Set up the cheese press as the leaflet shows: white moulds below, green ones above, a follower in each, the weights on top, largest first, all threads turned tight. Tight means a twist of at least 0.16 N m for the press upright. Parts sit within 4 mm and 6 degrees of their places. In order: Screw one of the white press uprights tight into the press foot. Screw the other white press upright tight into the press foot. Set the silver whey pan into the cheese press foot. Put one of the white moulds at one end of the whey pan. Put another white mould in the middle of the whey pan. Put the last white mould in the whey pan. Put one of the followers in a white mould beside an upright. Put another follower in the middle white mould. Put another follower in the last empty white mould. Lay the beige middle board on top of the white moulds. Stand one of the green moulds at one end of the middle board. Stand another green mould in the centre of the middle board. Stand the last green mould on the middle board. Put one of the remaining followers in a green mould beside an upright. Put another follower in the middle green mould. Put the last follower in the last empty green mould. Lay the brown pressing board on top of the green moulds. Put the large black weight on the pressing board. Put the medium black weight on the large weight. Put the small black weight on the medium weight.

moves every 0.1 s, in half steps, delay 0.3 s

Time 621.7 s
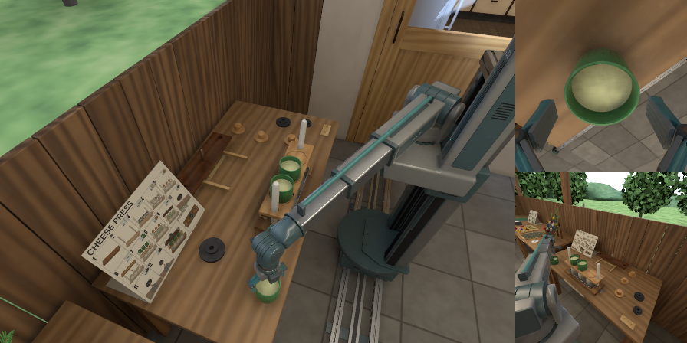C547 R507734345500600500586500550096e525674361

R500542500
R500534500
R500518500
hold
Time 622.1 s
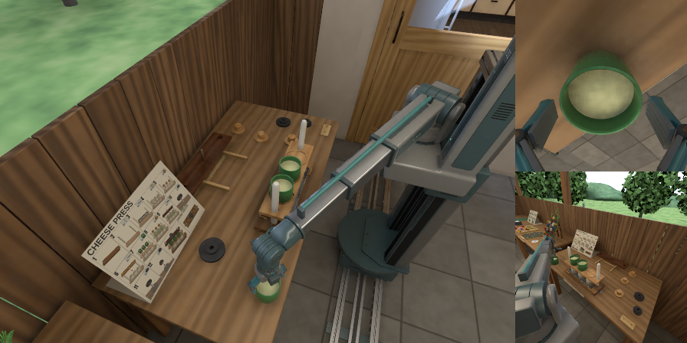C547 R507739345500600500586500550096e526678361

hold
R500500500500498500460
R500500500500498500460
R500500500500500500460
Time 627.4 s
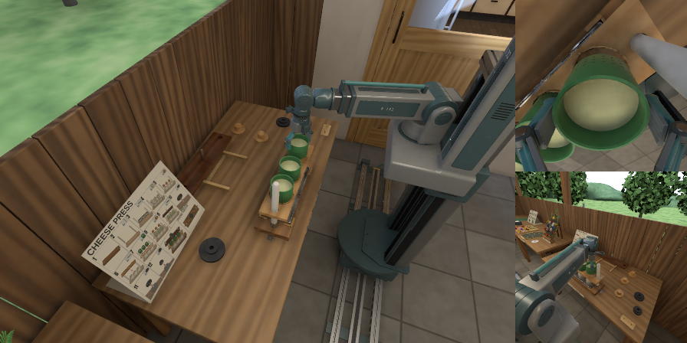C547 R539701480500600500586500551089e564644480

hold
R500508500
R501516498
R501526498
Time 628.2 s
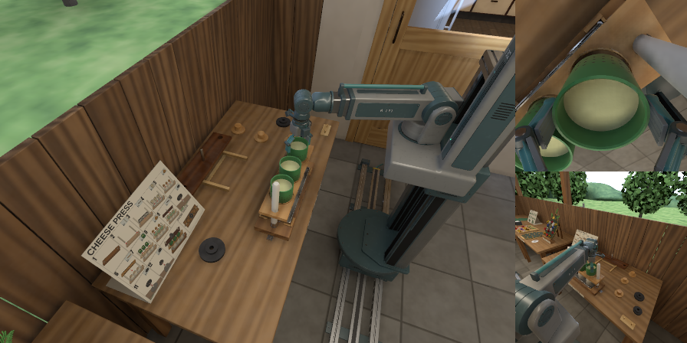C547 R539705480500600500586500551089e564648480

hold
R500500500
hold
hold
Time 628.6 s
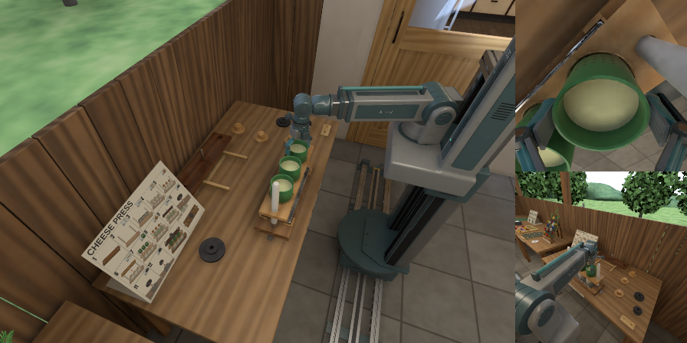C547 R539708480500600500586500551095e564651480

R500486500
R500466500
R502434501
R502406504
R504386514
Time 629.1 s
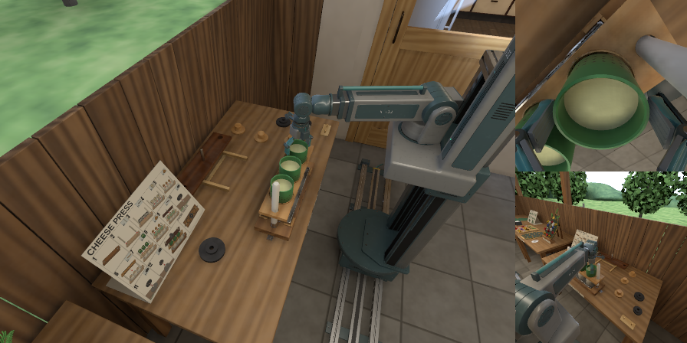C547 R539707480500600500586500551096e564650480

R505380528500500500460
R511394554
R517418581
R521464605
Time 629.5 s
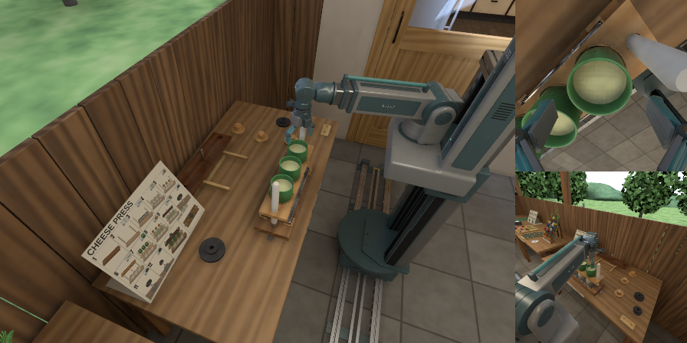C547 R539693481500600500586500551096e564639480

R517508615
R510550614
R504576606
R499592597
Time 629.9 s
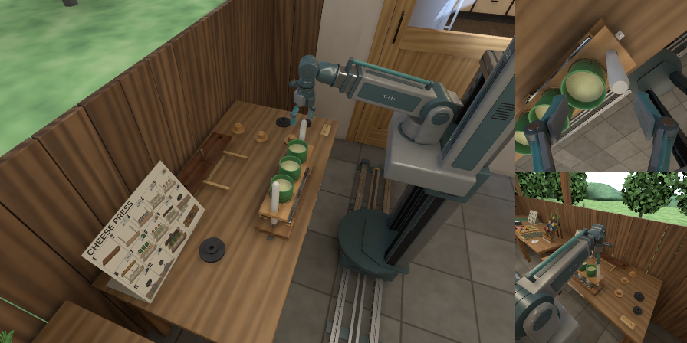C547 R542678496500600499586501551067e566626490

R495598591
R494602587
R493604584
R493606581
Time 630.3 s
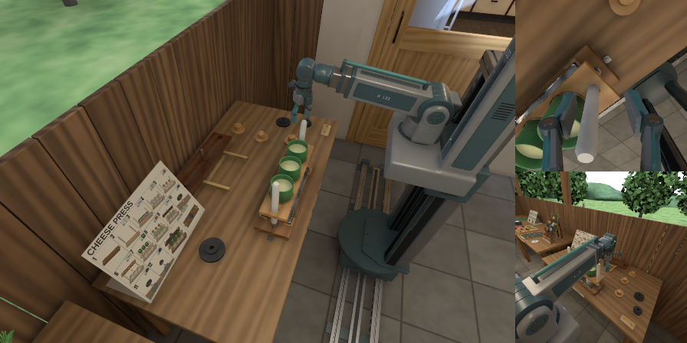C547 R543689512500600499586500551056e567635506

R493604581
R492604580
R492604580
R491602574
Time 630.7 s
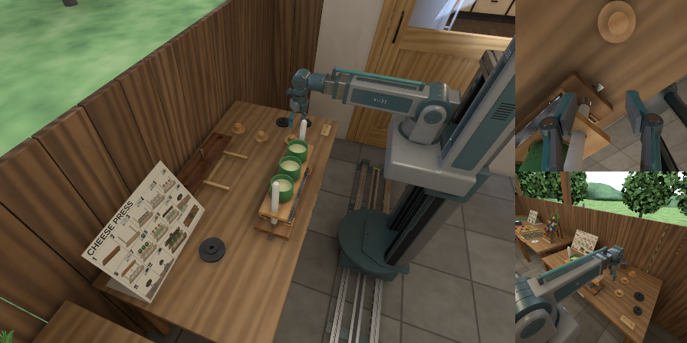C547 R541710529500600499586500551056e565650518

R494596566
R496578547
R499556528
R500528513
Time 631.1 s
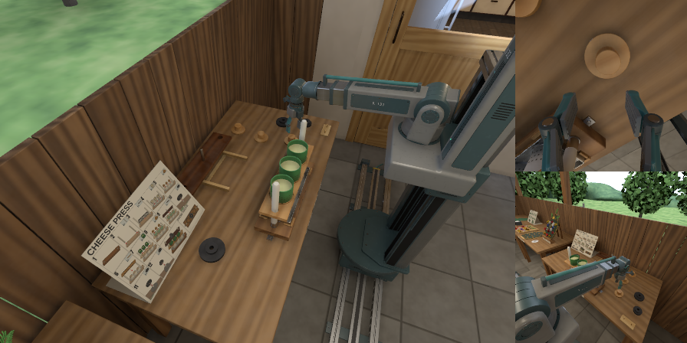C547 R540729543500600499586500551056e562666530

R499512504
hold
hold
hold
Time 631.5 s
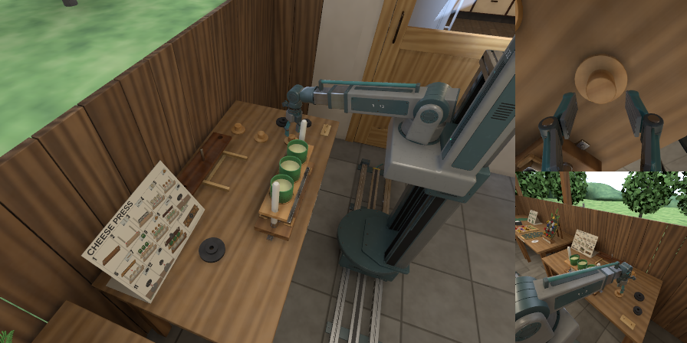C547 R540738548500600500586500551056e561675536

R500506500
R500514500
R500528500
R500538500
R501536498
R501528498
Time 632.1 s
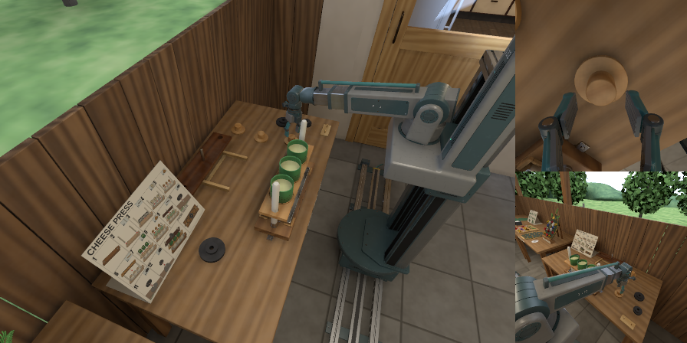C547 R539739548500600500586500551056e560676536

R500514500
hold
hold
R500500500500500500460
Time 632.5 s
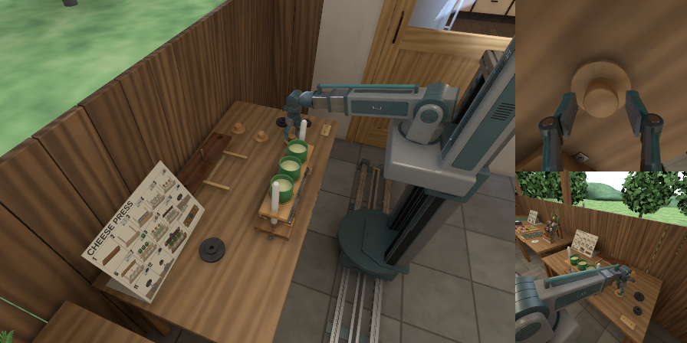C547 R540745548500600500586500551056e560681536

R500500500500500500460
R500500500500500500460
hold
R500500500500500500460
R500500500500500500461
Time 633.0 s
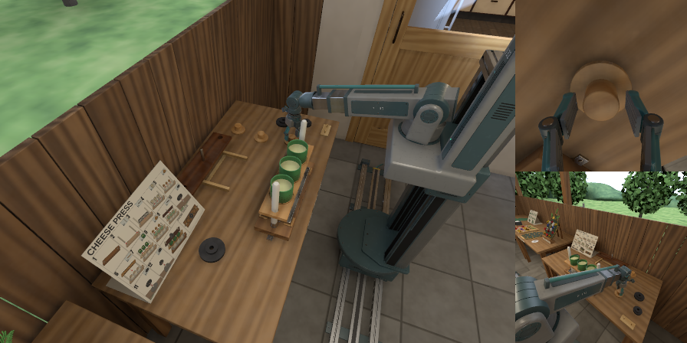C547 R539746548500600500586500551056e560682536

hold
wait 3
R500486500
R500466497
R494434489
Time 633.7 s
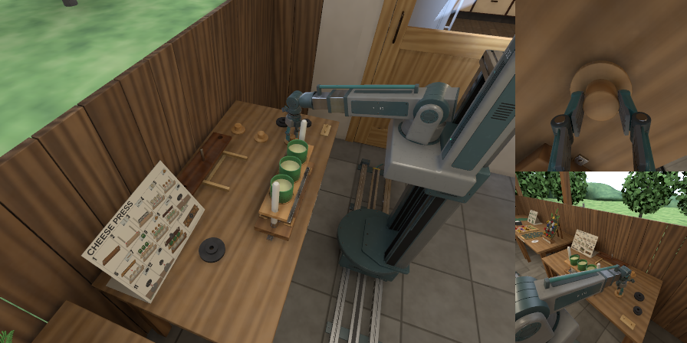C547 R539746548500600500586500551038e560682536

R483408480
R473390467
R463386455
R457388442
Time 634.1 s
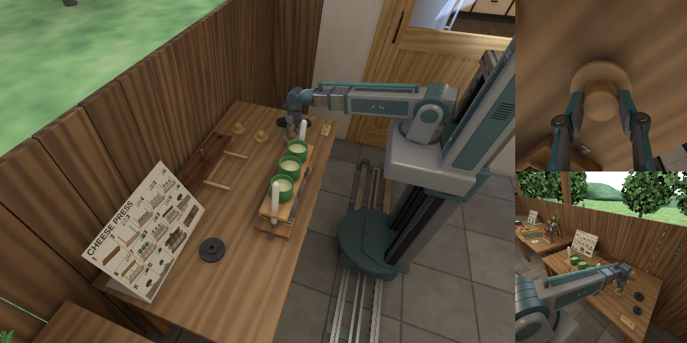C547 R539739547500600500586500551038e560678536

R454394431
R454402421
R454410413
R456418404
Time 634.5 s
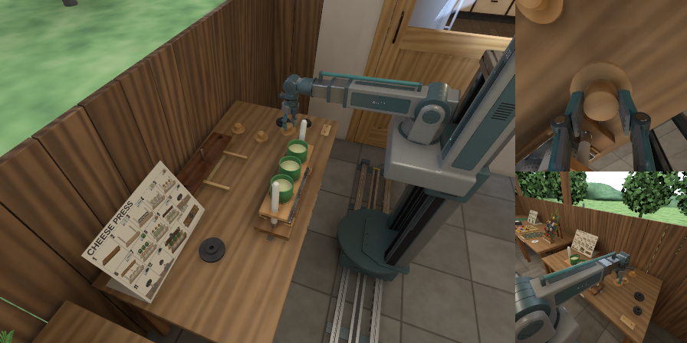C547 R533721540500600500586500551038e556661529

R458424398
R464428392
R472432389
R489436385
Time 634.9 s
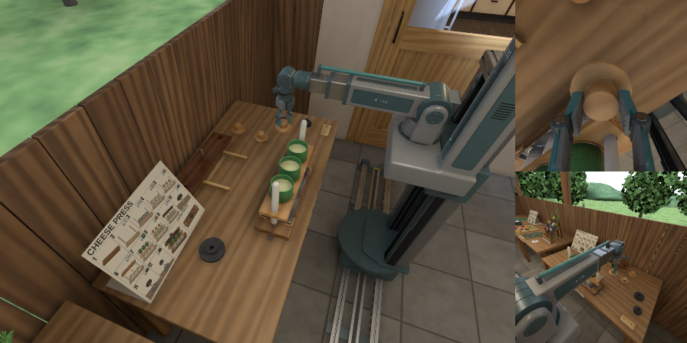C547 R524702523500600500586500551038e549647517

R510442384
R542454391
R566466399
R586486410
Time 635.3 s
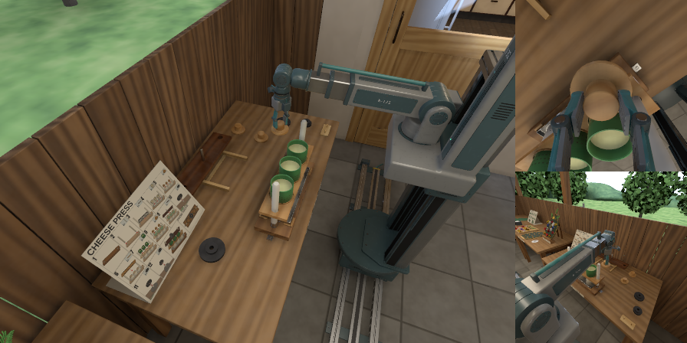C547 R520690503500600501586500551038e545637501

R587502424
R567520447
R539528470
R515522489
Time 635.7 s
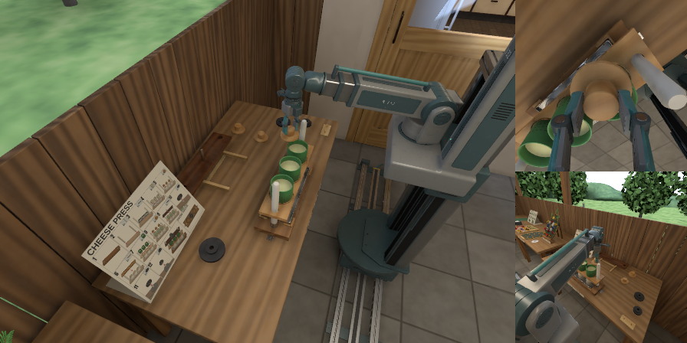C547 R532685485499600501586500551038e555632485

hold
R500502500
hold
hold
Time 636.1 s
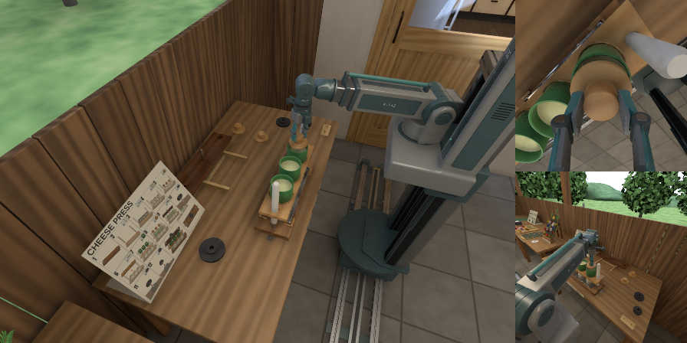C547 R539689480500600500586500551038e564635480

R500508500
R500518500
R500528500
R500534500
R500534500
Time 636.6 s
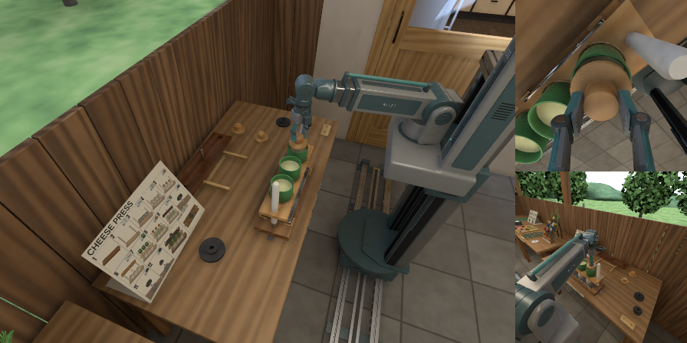C547 R539689480500600500586500551038e564636480

R500532500
R500526500
R500520500500500500515
hold
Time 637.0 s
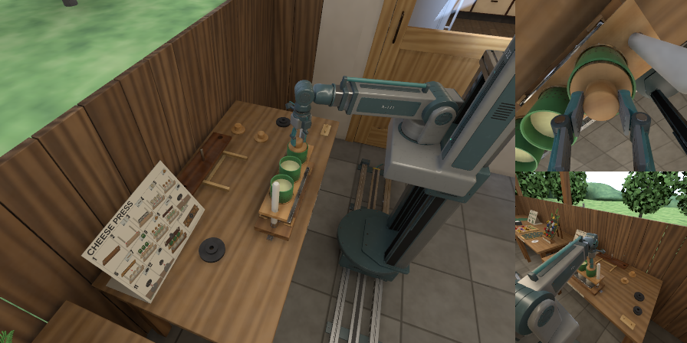C547 R539695480500600500586500551038e564640480

hold
hold
R500500500
hold
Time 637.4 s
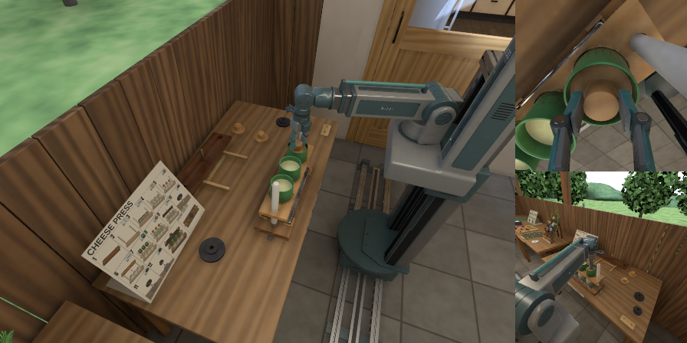C547 R539699480500600500586500551043e564643480

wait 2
R500486500
R499470502
R493442505500494500500
R484424513500486500503
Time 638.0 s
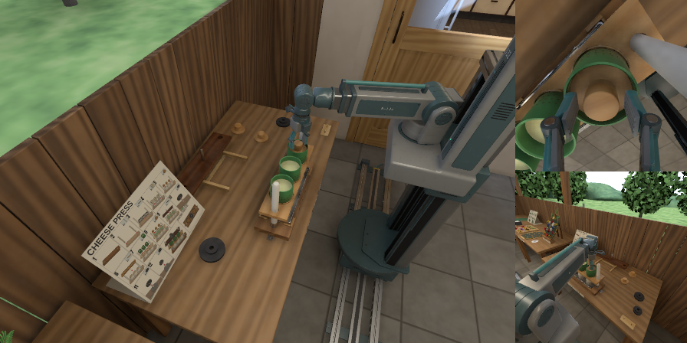C547 R539699480500600500586500551054e564643480

R458434530500478500500
R434460549500476500500
R416498567500476500500
R412526575500476500500
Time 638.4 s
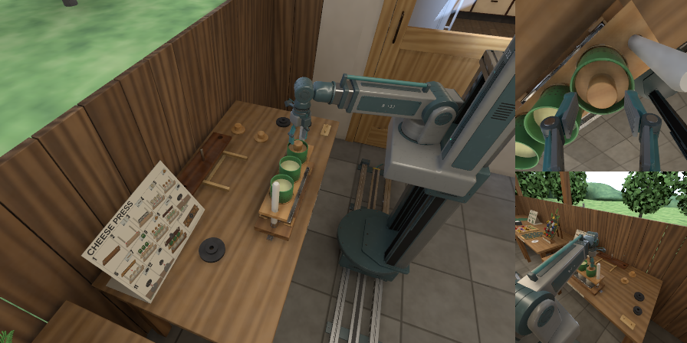C547 R538690481500600500584500554054e563637481

R421548582500476500500
R430558587500478500500
R442566592503478500500
R449570593502478501500
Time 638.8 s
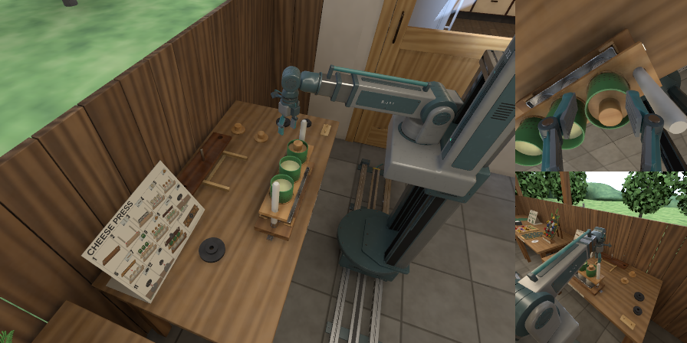C547 R525687491500600500575500566057e550634489

R457572595502478501500
R463574595500478500500
R466576595500480500500
R466576595502480501500
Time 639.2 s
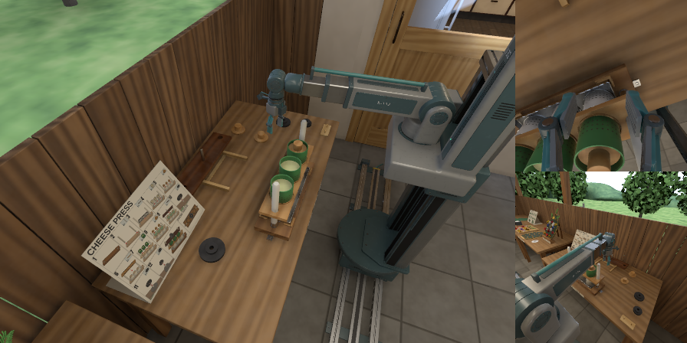C547 R513699507500600500565500576057e538643502

R467576596502480501500
R469576597502478501500
R469578597500478500500
R470576596502478501500
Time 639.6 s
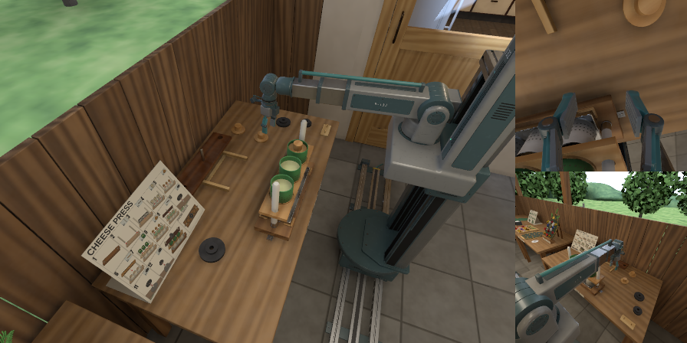C547 R508711522500600499556501583057e531654517

R474576591503480500500
R476570583503482500500
R483556562500486500500
R488540542500490500500
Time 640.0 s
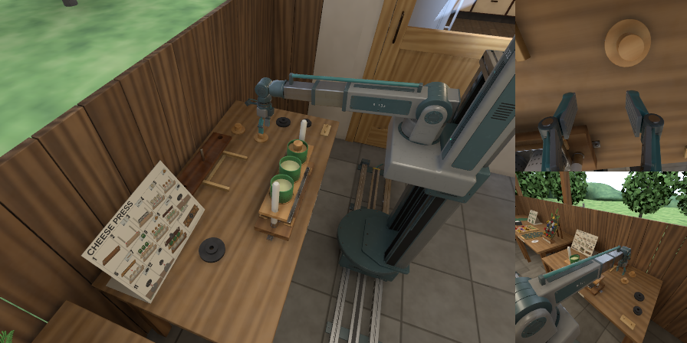C547 R501726542500600499543501590057e524666533

R494520519
R498508509
hold
hold
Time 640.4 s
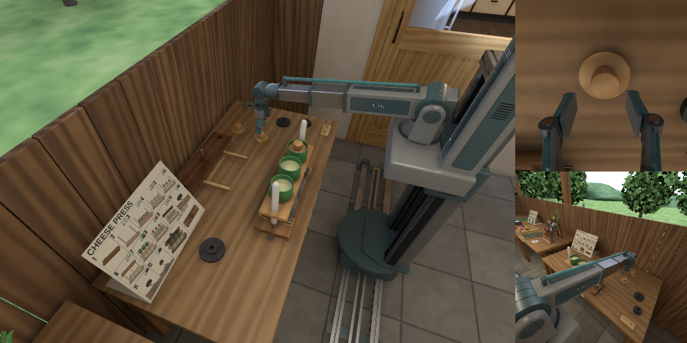C547 R498737554500600499534500594057e520676544

hold
R500506500
R501516498
R501530498
R500538500
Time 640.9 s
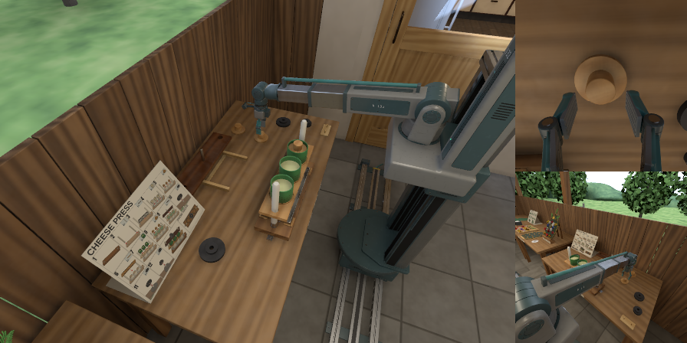C547 R498738555500600500534500594057e520677544

R500536500
R500526500
R500516500
hold
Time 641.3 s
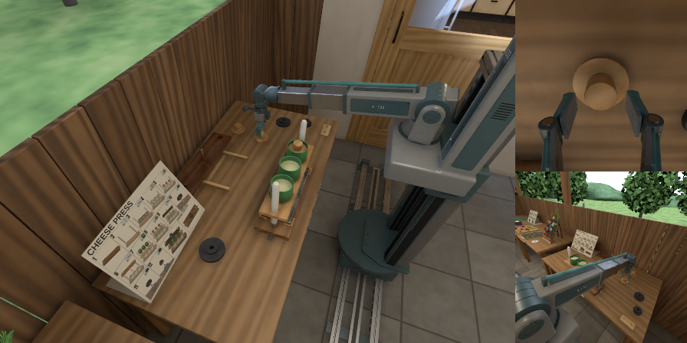C547 R498742555500600500534500594057e520680544

hold
R500500500500498500460
R500500500500498500460
R500500500500500500460
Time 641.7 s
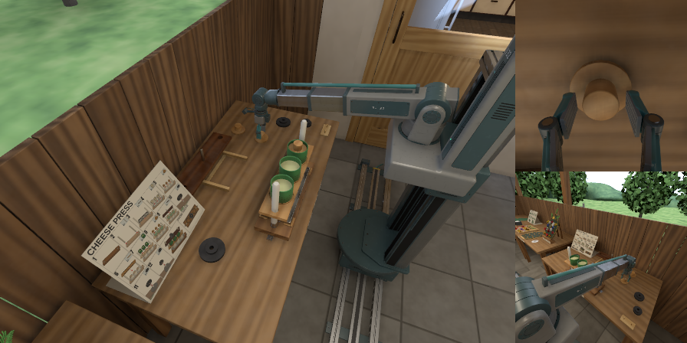C547 R498746555500600500534500594057e520684544

R500500500500500500460
R500500500500500500460
R500500500500500500490
R500500500500500500490
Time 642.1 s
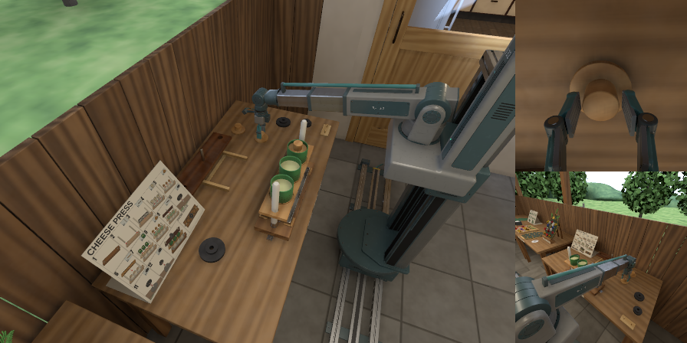C547 R498746555500600500533500594043e520684544

R500500500500500500490
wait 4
R501486496
R502470489
R509448465
R514432441
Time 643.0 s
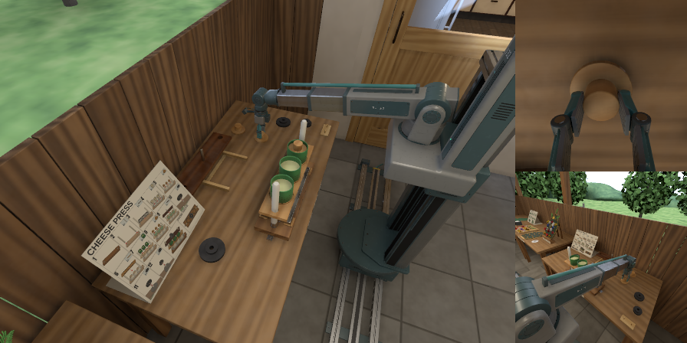C547 R498746555500600500533500594039e520684544

R520420419
R522416408
R523416403
R524418402
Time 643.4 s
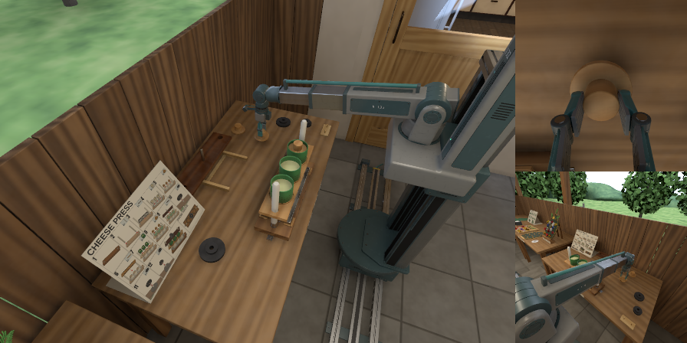C547 R499737548500600500533500594039e521677540

R525418403
R527418404
R528418403
R530418401
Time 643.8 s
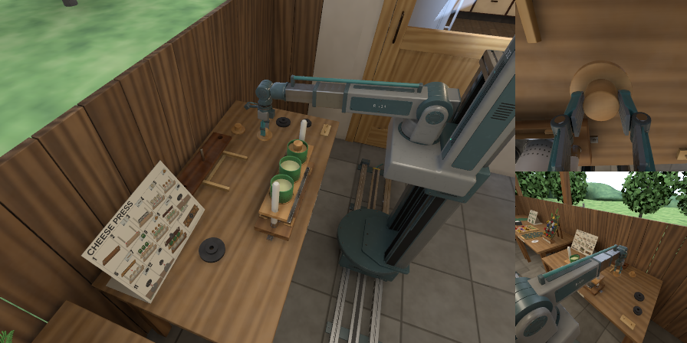C547 R503723533500600500533500594039e526664524

R531418403
R531418403
R533420404
R531420403
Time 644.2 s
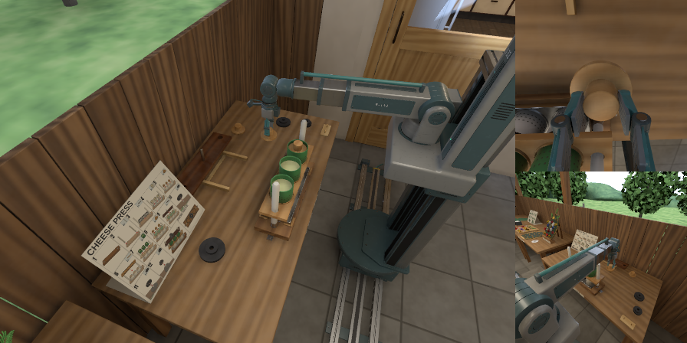C547 R508707513500600500533500594039e532651509

R532424401
R535428398
R537438392
R540448389
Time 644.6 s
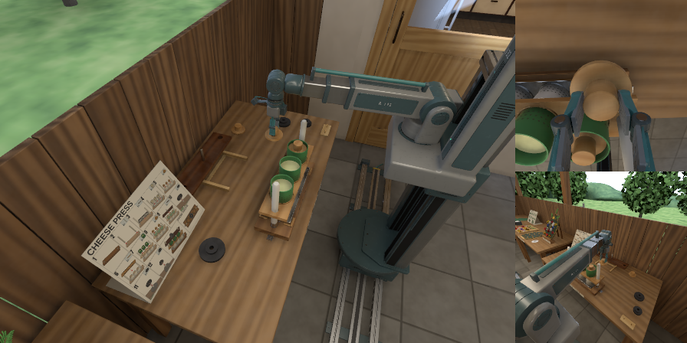C547 R514692496500600500533500594039e538639495

R541470385
R544496385
R542524391
R538542404
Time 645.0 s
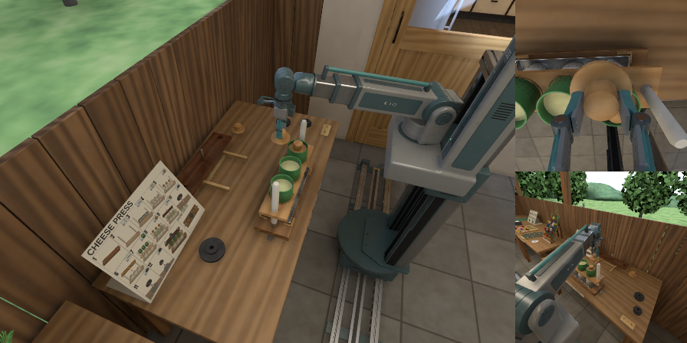C547 R521681477500600501533500594039e545629479

R527544428
R518536455
R508520478
hold
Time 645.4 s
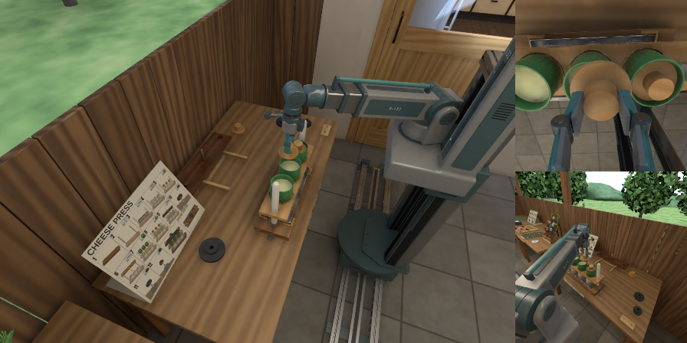C547 R527684460500600501533499594039e552631463

hold
hold
R500510500
R500520500
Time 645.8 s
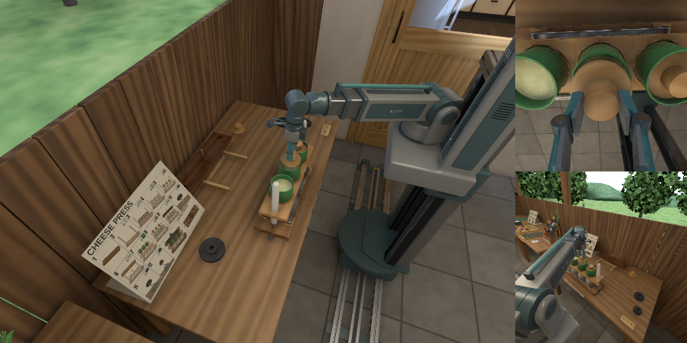C547 R530689454500600500533500594039e554635458

R500530500
R500534500
R500534500
R502532501
R500526500
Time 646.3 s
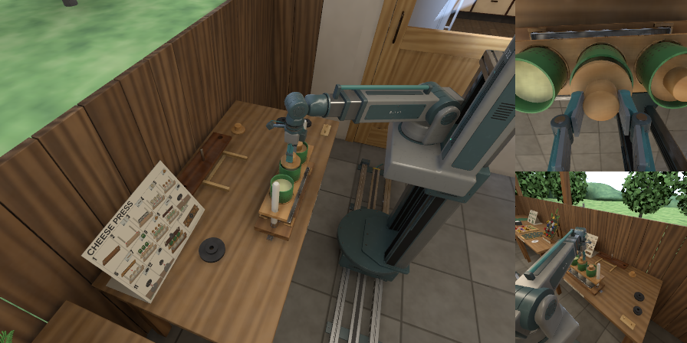C547 R530692454500600500533500594039e554637458

R500520500500500500515
hold
R500504500
hold
